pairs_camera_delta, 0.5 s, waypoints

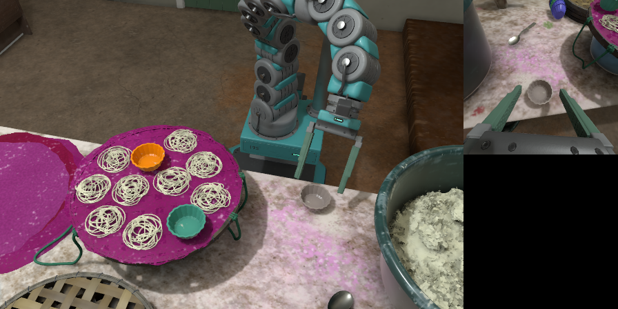R 181 52 816, -27 95 16, -90 -31 31, 80. Camera 703, -2 -68 -74

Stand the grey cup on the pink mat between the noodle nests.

position x=-3 y=+21 z=+11 rotation rx=-0.1 ry=-0.1 rz=+0.2
